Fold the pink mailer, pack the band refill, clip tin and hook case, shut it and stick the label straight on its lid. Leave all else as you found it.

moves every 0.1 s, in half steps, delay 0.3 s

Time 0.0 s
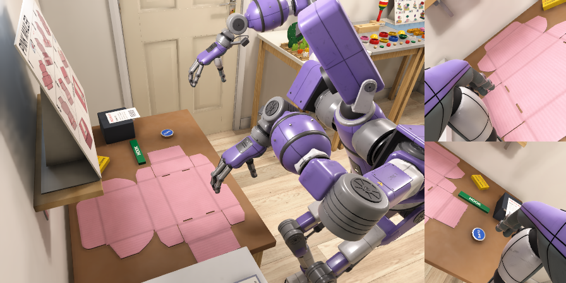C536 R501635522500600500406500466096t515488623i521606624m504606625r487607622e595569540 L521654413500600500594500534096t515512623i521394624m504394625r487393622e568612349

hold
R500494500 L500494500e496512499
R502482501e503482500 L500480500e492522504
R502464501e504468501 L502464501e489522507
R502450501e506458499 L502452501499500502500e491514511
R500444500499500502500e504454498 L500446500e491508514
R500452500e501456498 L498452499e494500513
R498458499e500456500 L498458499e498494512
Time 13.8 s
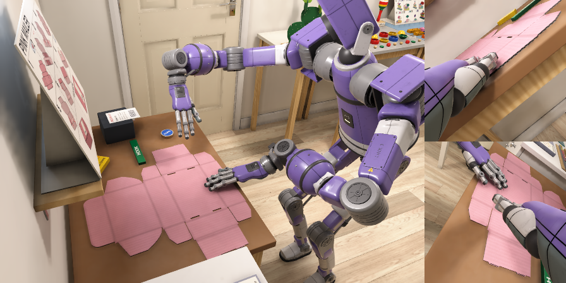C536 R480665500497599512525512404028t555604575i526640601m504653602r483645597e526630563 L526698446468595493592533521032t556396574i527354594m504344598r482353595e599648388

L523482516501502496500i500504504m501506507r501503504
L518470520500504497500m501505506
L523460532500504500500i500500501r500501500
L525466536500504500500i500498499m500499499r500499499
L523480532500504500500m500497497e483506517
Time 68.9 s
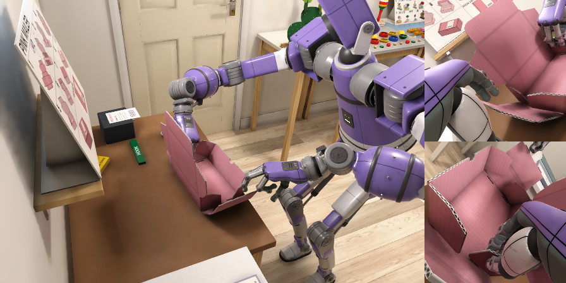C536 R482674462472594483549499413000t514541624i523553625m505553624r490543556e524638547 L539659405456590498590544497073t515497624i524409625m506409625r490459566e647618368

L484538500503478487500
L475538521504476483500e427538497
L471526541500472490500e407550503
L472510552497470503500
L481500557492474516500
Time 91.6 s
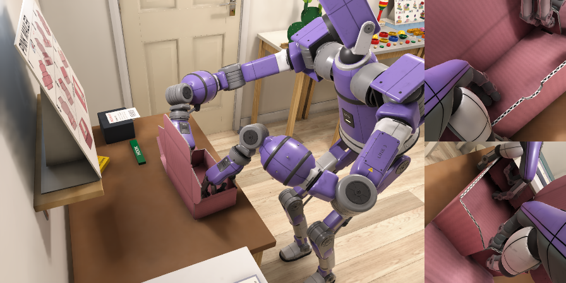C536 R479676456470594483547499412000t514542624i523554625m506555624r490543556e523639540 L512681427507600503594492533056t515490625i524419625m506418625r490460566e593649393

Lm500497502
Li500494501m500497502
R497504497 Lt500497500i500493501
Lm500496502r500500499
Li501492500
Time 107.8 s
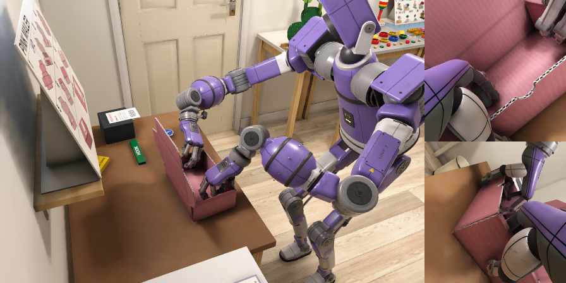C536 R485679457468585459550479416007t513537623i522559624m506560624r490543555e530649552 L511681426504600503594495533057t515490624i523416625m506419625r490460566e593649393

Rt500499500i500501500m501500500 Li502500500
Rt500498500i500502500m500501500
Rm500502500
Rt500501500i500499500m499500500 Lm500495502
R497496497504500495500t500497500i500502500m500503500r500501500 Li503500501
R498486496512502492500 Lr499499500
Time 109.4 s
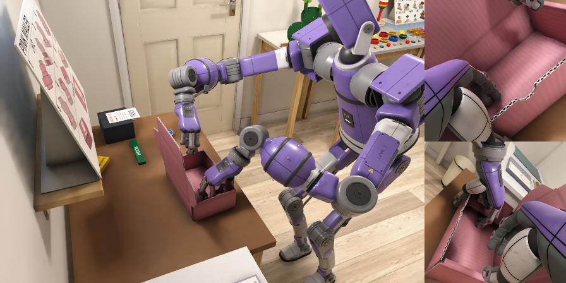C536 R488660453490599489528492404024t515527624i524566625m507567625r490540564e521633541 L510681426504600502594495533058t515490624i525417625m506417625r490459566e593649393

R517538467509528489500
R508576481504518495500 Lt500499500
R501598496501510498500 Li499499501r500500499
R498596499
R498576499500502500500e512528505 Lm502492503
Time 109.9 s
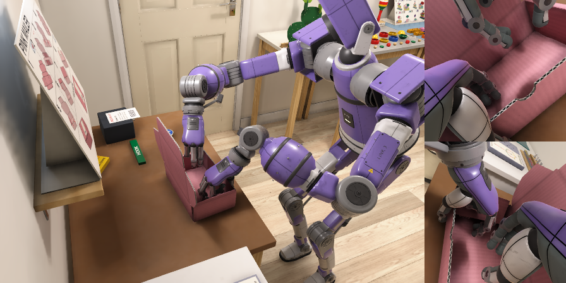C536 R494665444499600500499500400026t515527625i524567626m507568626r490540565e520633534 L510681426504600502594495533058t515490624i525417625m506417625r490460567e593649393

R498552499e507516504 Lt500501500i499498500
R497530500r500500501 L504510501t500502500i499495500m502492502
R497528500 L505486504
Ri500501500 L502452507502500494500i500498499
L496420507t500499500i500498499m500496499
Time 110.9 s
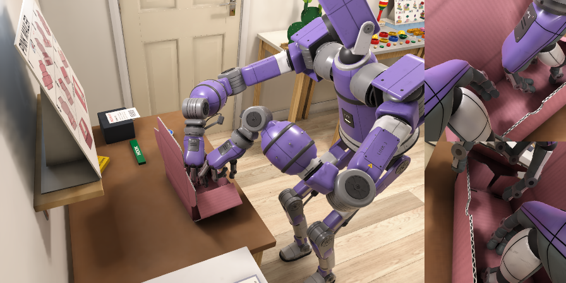C536 R494682444499600500496500400027t516525625i524567625m507567625r490540566e523641534 L512665427504600502595496531062t515489624i524414625m507409626r490460566e589644392

Rt499502499 L518482447498530524500t500497500m500505500
L517500444499534523500t500497500m500503500
L519508446501534521500m500502500
L517508444503534521500t501492499i499505499m500504499r500500499
Rt500506499i500499500m500498499r500501498 L516508446502534523500t500498500i500501500m500501500r500500501
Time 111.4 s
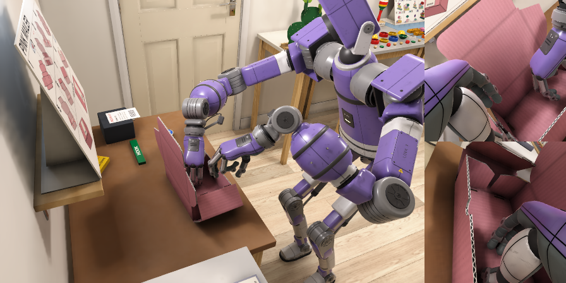C536 R494682444499600501496501400027t516525624i524567625m506567625r490540566e523641534 L516651415481598500598519509046t515484624i524424625m506422625r490460566e604639380

Rt500510499i500497500m500496499r500500497 L512510448502534523500t500494499i500503500m500504499r500500499
L510512454502534520500t500499500m500502500r500500501
Rr500500497 L506514458504534517500t500497500i500503500m500504500
Rt500510498i499496499m500499500r500500497 L502520466507536516500t500497500m500501500
Rt500509498r500500497 L500524472509536515500t501490498i499505499m500504499r500500497
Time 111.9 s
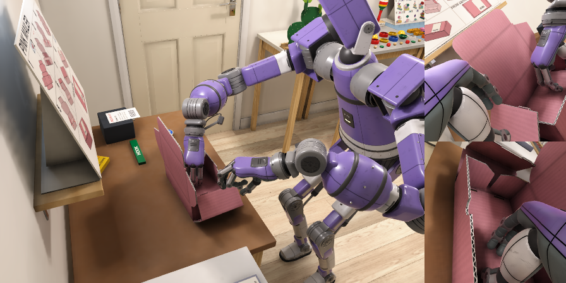C536 R494682444499600500495500400025t516525624i524567625m506565624r490540564e523641534 L520653402464593509591537480036t515478624i524427625m506426625r490460565e627637373

Rt500507499i499497500m500501501r500500497 L498524475509536515500t499500500i500501500m500500501r500500499
Rt499505499 L498520480507532514500t500495500i500503500m500503500r500500499
Rt499504500i500501501r500501498 L497516485505526512500t499505501i501498501m500500501r500500502
Rt499504500m501502500r500501500 L498510490504518508500
Rt499503500r500501501 Li500498500
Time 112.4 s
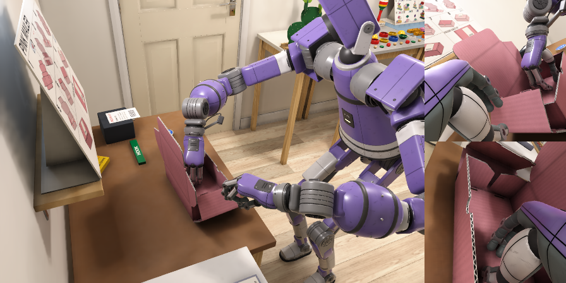C536 R494682444499600501495501400022t516527624i523564625m506564624r490540560e523641534 L521657394457586527574551457027t515473623i523432625m506430625r490460564e631640373

Rr500500503
Rt499502500i501503500m500501500
Rr500500503
Rr500500502
L496504499
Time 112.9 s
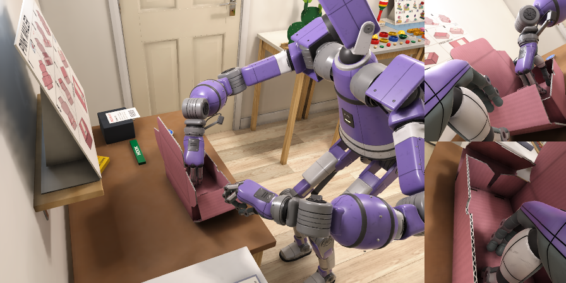C536 R494682444499600501495501400023t516526624i523563625m507566625r490541561e523641534 L521658393456583534567556451031t515476624i524430625m506430625r490460566e628644375

Rt499505499i500500501m500499500 L494504498
Rt499506499i500499500r500500498
Rt499507499r500500497 L497504497
Rt500507499
Rt499506499r500501498
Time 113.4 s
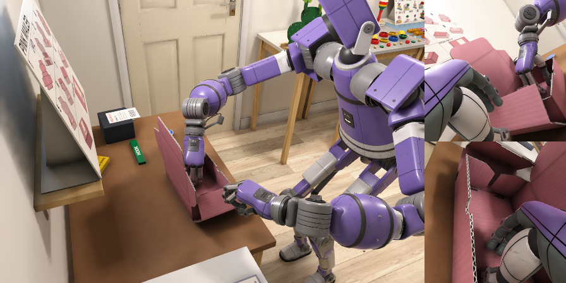C536 R494682444499600501495501400024t516526624i524565625m506565625r490541563e523641534 L521658393456583534567556451031t515476624i524430625m506430625r490460566e627644376

L496504499
Rt499505500 L495514503503504503500
L493528505508510509500
L491544511513518516500
L487550515516520518500
Rt499504499i500501500m500501500r500499501 L480548525513520516500
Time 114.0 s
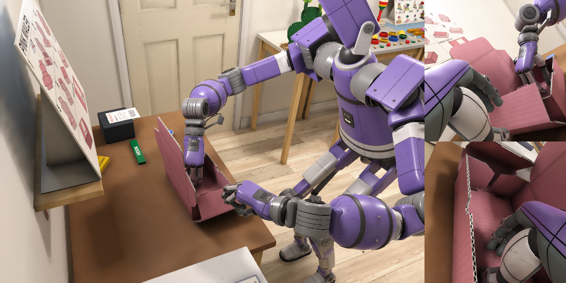C536 R494682444499600501495501400024t516526624i524565624m506565625r490542559e523641534 L521659393456583535566556450031t515476624i524430625m506430625r490460566e627645376

Rt499503500 L473538532511520512500
Rt499502500i500502501r500499502 L471520538508518506500
Rt499503500i500501501 L471506538503518503500
Rt499505499m500499500 L470494537500520500500e447484508
Ri500501500r500500499 L469486534498524499500
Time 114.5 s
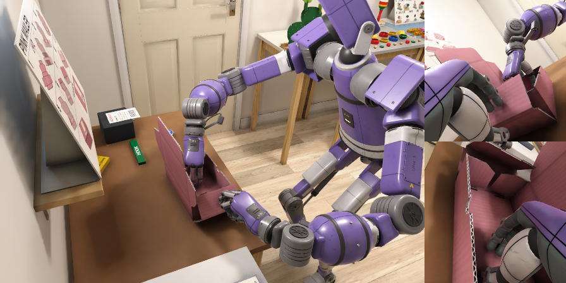C536 R494682444499600501495501400023t516527624i524564624m506565624r490541560e523641534 L517669399452571551548570448031t515476624i524430625m506430625r490460566e618655384

L469484531494526495500
Rt499504500m500501500 L471488526489526491500
Rt499505500 L478494518479516488500
Rt500507499i500499500m500499500r500501499 L487502510471506484500t500498500
Rt500508499r500501498 L494512508467500483500
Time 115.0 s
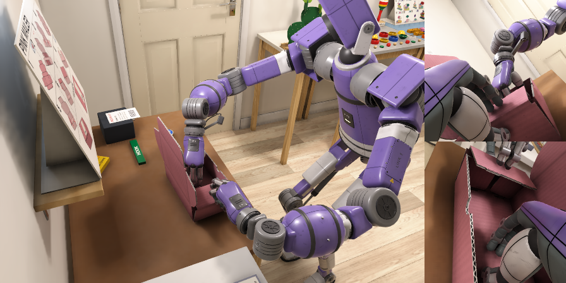C536 R494682444499600501495501400023t516526624i523564624m506565624r490541561e523641534 L511668409463571560537571440032t515477624i524430625m506430625r490460566e603651388

L494518508466500482500t500498500
Rt499507499 L492526509466500482500
Rt499505499i500500501m500501500 L491530508468500482500t500498500
Ri500501500r500500501 L492530506473500486500
Rt499503500r500500502 L496524505482500490500
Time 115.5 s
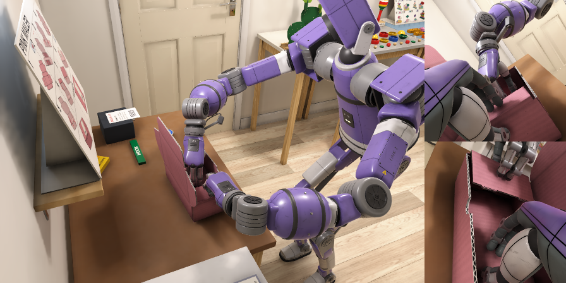C536 R494682444499600501495501400023t516527624i524564624m506564624r490542559e523641534 L509669412478588543540548422032t515477624i524430625m506430625r490460566e596644387

Rm500502500r500499502 L496514502491500495500
Rt499504500i500501501m500501500r500499502 L497508500t500498500
Rt500507499i500499500m500499500r499500500
Rt500508499m500498500r500501498
L497506500498500499500t500494499i500501500m500502499
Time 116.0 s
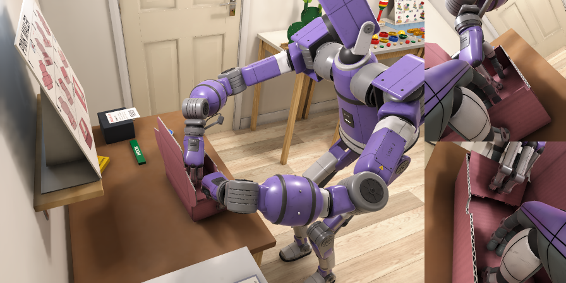C536 R494682444499600501495501400023t516526624i523565624m506565624r490542560e523641534 L508674413488596524545527415032t515477624i524430625m506430625r490460566e593641387

Rt500507499r500501498 L497508500493500502500t501487497i499505499m500506498r500500498
Rt499505499i500500501m500501500r500500499 L499508502488500505500t502479494i499509498m500509497r500500497
Rr500500501 L499512502480498512500t502478494i499509498m500509497
Rt499504500i500501501 L500512503473498514500i499507498r500500497e528498482
Rt499504500i500503500m500501500r500499502 L498512506470498517500t501482495i500505499m500505499r500500497e528496482
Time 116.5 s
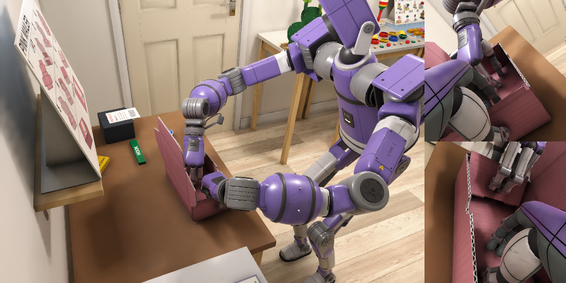C536 R494682444499600501495501400023t516527624i523564624m506564624r490542558e523641534 L508675413487597520544524414027t515475624i523432625m506432624r490460565e594641387

Rt499503500r500499502 L498514506472496518500i500505499
Rr500499503 L499518504474494522500r500500497
Rt500503500 L499520502478494523500
Rt500506499i500500501m500499500r500500501 L497520500483494520500r500499497
R499526502498500499500t500507499i500499500r500501498 L497520500489496514500
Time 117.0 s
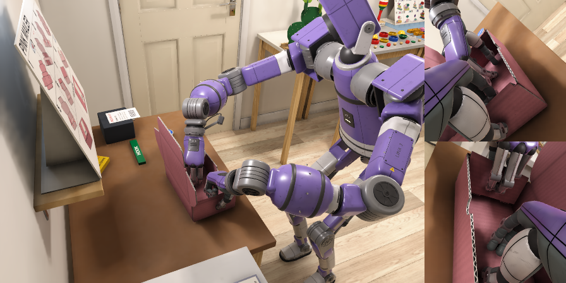C536 R494682444499600501495501400024t515526624i523565624m506566624r490541561e523641534 L509676412473596496545509411017t516469623i523437624m507438623r490460560e600640382

Rm500498500 Li499505499r500499498
Rm500499500r500500497
Rt500505499r500500498 L494508498507504504500
Rt500504500m500501500 L495500496515508510500r500498499
Ri500500501r500500501 L495496496518510512500
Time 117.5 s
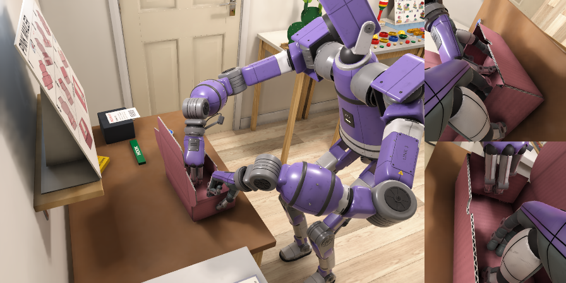C536 R494682444499600500495500400023t515527624i523565625m506564624r490542560e524641534 L509677412461591484548505412015t515468623i523437624m506438623r490459557e607642380

Rt500504500 L495492496517510514500
Rm500501500 L494492498511506509500t501483495i499509498m499506498
Rt500503500i500502500r500500501 L496496499
Rr500500502 L494508501
Rt499502500m500501500 L497520500t500482494
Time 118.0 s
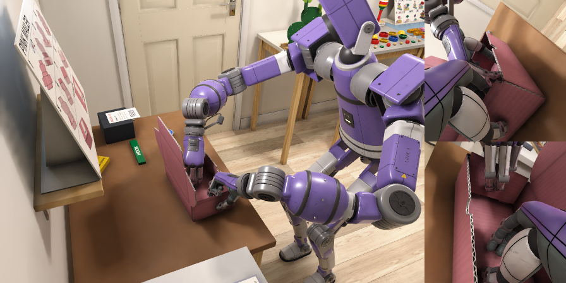C536 R494682444500600500495500400023t516526624i523564625m506565624r490541560e523641534 L509676412453588497541518411016t516468623i523436624m506438624r490457556e610644380

Rr500499502 L497530500
Rt500503500 L496540502
Rt500504499m500499500 L496548502501502498500t503483495m500506498
Rt500505499i500499500r500501498 L495550503
Rt501506499 L496550502
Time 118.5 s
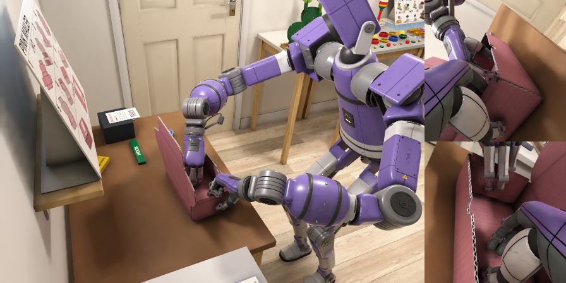C536 R494682444499600501495501400024t515527624i523565625m506566625r490541562e523641534 L509677411451587497541520411012t514466623i523439624m506439623r490457556e611645380

Rm500499500r500500497
Rt501507499m500499500r500501497
Rt501506499
Rt501505500
hold
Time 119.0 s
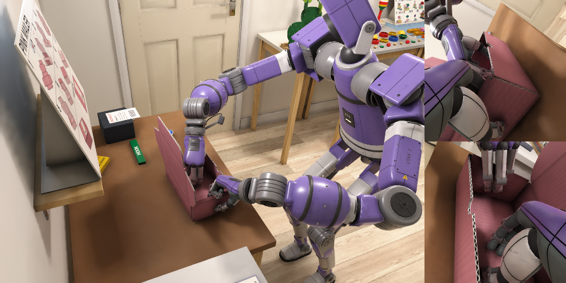C536 R494682444499600500495500400023t515527624i523565625m506565624r490541560e524641534 L509678411450586497540520410009t513466623i523442623m506442623r490456556e612647381

Rt501504500i501500500m500501500r500499501
Rt501503500
Rt501502500r500499502 Li500502499
Rt501501500i500501500m500501500r500500502
Rr500500503
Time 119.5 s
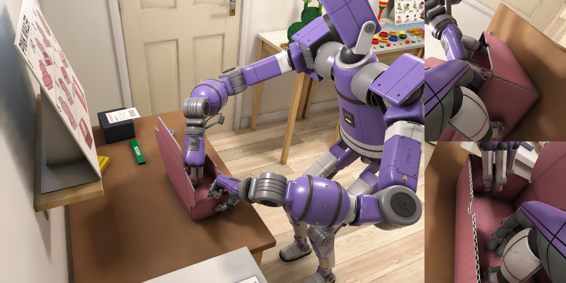C536 R494682444499600500495500400022t515528624i523565625m506565624r490542559e524641534 L509678411450586496540519410009t513466623i522443623m506443622r490456556e611647381

Ri500502501 L495542503t505477491i499505498m500506498
Rt501503500i500501500r500499502 L495524503t506471487i499508497m500508496
Rt501505500i500500501m500499500r500500499 L495506503
Rr500500498 L495488503
L493478505i499508497m499508496e495486493
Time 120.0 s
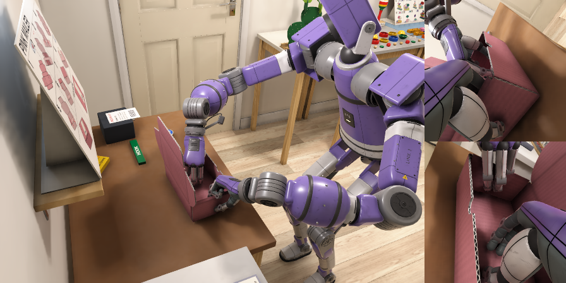C536 R494682444499600500495500400023t514527624i524564624m506566624r490541562e524641534 L509678411450587496540519410007t513466622i522443623m506443622r490456556e611646381

Rt500505499i500501500r500501498 L493476505
Rt500505499i500503500 Lm499509495
Rt500504499m500501500r500500501 Lt505474488i498509496
Ri500503501
Rt500505499r500499502
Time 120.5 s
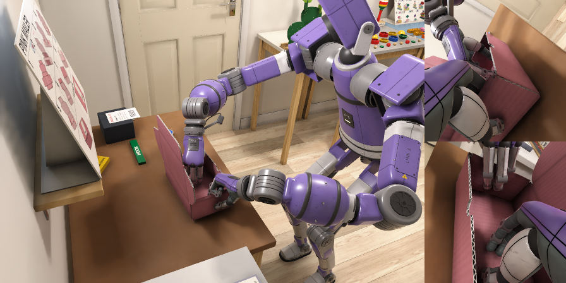C536 R494681444500600500495500400024t515525624i523563624m506565624r490542560e523641534 L509676411453588497540518410006t513464622i523443623m506443623r490456556e611644380

Rt500508499i500501501m500499500
Rt501511499i500500501m500498500r500501498 Lt505471487i498512495m500513494
Rt501511498r500500497
Rt500510499r500500497 L496496505
Rt500507499i500501501m500501501r500501497 L496506505
Rt500504500i500502501r500501499 L496514505
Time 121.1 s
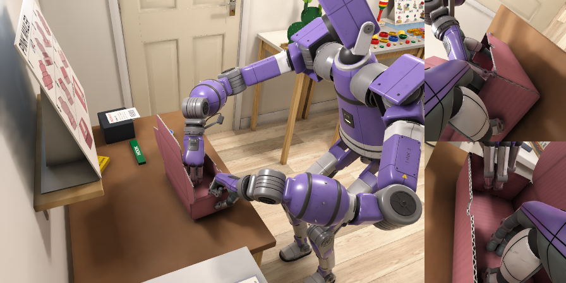C536 R494681444500600500495500400023t515525624i523563624m506564624r490542560e523641534 L509676411453588497540519410005t513464622i522444623m507443623r490456556e611644380

Rt500501500i500503500m500502500r500500501 L495520506
Rt500498501i500504501r500499503 L496524505
Rt500496501m500503501r500499503 L497534503
Rr500499503 L497542503t506470486i499510496m498511494
Rt501495501r500499503
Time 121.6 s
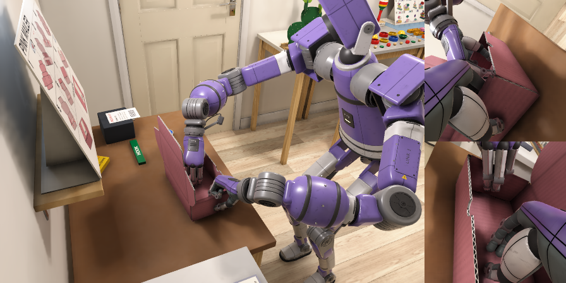C536 R494682444499600500495500400015t515533623i523563624m506564624r490542558e523641534 L509678411451587497540520411004t513463622i522445623m507444623r490456556e611645380

Ri501504501
Rr500500502
hold
L497542503t505475490i500507497m499508496
Rr500500501 L497546503t505481493i500505498m499506497
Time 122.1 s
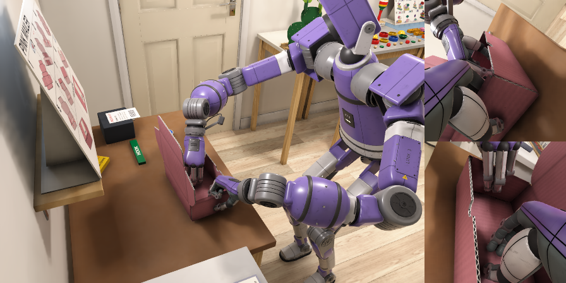C536 R494682444499600499495499400017t516532623i523563624m506565625r490540563e524641534 L508678411450587497540520411003t513463622i522445623m507444623r490456556e611646380

L499548502t504485495i500503499m499504498
Lt504487496i500501500m499503499
Lt504489497m499502499
Lt504491498i500501500m500502499
Lt504491498i500501500
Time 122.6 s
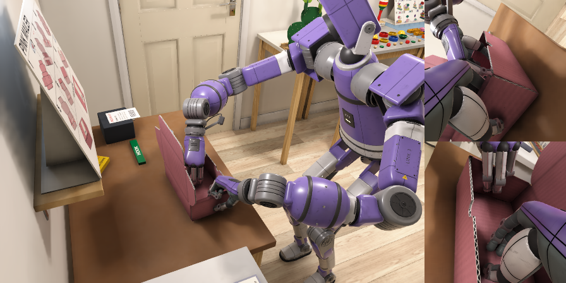C536 R494682444499600499495499400018t516532623i523563624m506565625r490541564e524641534 L508678411450587497540520411004t512463622i523444623m506443623r490456556e611646380

Lt504492498
Li499500500m500501500
Lt503492498
hold
hold
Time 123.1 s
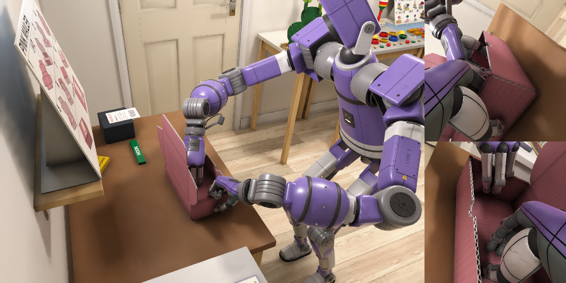C536 R494682444499600499495499400018t516531623i523563624m506565625r490541564e524641535 L508679411450586497540520410006t513464623i523444624m506443623r490456556e611646380

Li501500500
Lt503493498
hold
hold
hold
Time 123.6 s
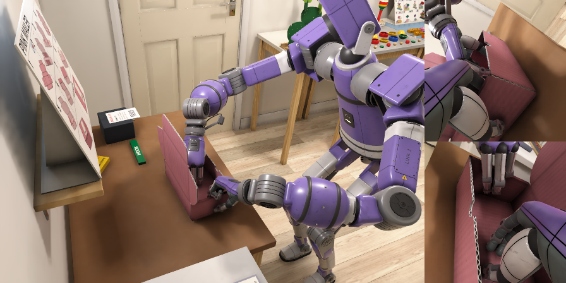C536 R494682444499600499495499400018t516531623i523563624m506565625r490541564e524641535 L508679411450586497540520410006t512464623i523443624m506443624r490456556e611647381

L500522500501500496500
L498504499500500497500t503494499
L497502500500500500500t501498500m500501500
L497502500t500501500m500499500r500499500
Lt500502500i500499500r500499500
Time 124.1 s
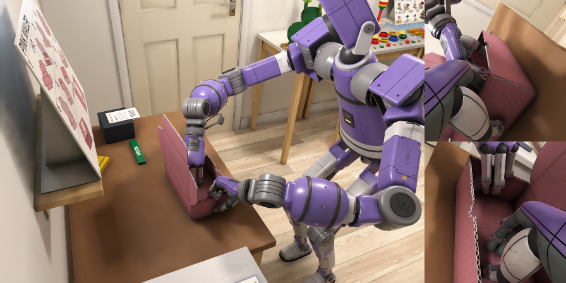C536 R494682444499600499495499400018t516531623i523563624m506565625r490541564e524641535 L508679411450587497540519410007t512464623i523443624m506443624r490456556e611646380

Lt500502500i500498500m500498500
L497502497t500502500i500497500m500498500
hold
Lm500498500r500501501
L497500500501500498500t502503501i500496501m500496501r500502504
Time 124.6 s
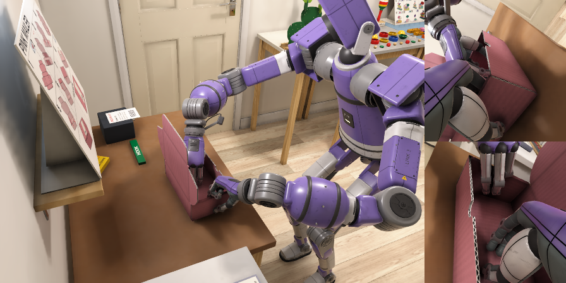C536 R494682444499600499495499400019t516531623i524564624m506565625r490541564e524641535 L508679412450586497540520410011t512467623i523442624m506441624r490455556e612646380

L496492502501500493500t502507501i500492501m500491501r500501505
L492478504500500484500t502507501i500492501r500501505
L492456504502496476500t501506500r500501505
L492436504505492468500t501503500i500497500m500498500r500502504
L492426501508488465500r500502503
L494428495509486466500r500502502
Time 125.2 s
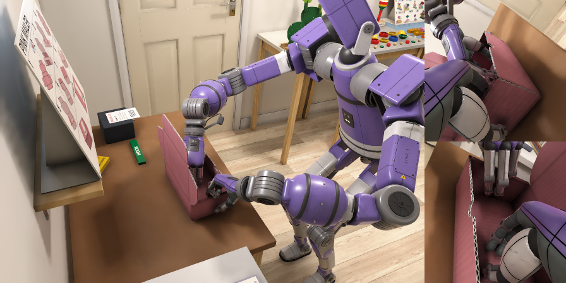C536 R494682444499600499495499400019t516531623i524564624m506565625r490541564e524641534 L508677412454589497541518410026t514473624i523433625m506432625r490457561e609645380

L498450467515482479500
L502472437522478492500r500500501e514482486
L503486417526474500500
L503488412526472503500
L501492413526470503500
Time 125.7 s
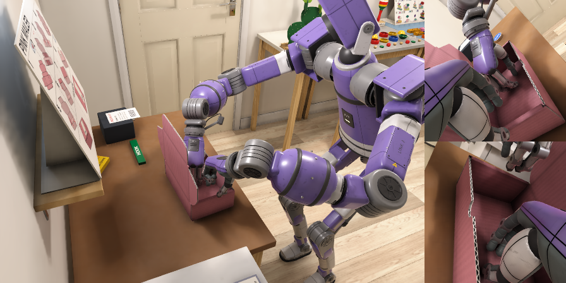C536 R494682444500600499495499400019t516531623i524564624m506565625r490541564e524641534 L508660411478598501554513417031t515476624i523430625m506430625r490460566e599634380

L498492418523472503500
L479494428521476507500
L456496446518480510500
L445498478512484510500
L449500505506488508500
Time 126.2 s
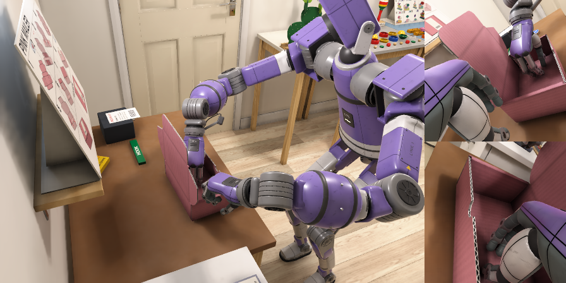C536 R494682444500600499495499400019t516531623i524564624m506565625r490541564e524641534 L509656390475595517571531437031t515476624i523430625m506430625r490460566e606634377

L474500525
L502502538500498503500
L527502546499496502500e549512481
L536504550500492500500e563510477
L531502559500488500500
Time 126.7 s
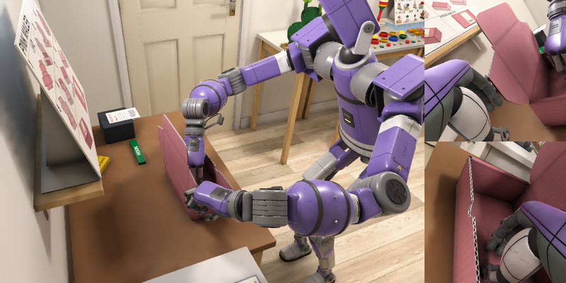C536 R494682444500600499495499400019t516531623i524564624m506565625r490541564e524641534 L499655386466591523576542450031t515476624i523430625m506430625r490460566e601635380

L517502568501486498500i501499501
L498500571502486501500
L481502570502486501500i502497501
L467502559500490500500i502497500
L461502551500494500500i501497500
